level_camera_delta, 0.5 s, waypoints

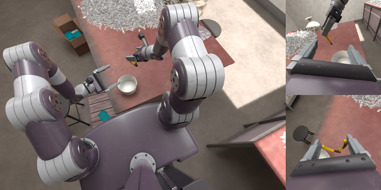R -57 662 525, -60 65 46, 65 6 76, 81. L -163 650 374, 77 17 61, 50 43 -75, 94. Camera 878, 0 93 37, 100 0 0

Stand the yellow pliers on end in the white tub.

R490499366484472507497 L500500500500500500500
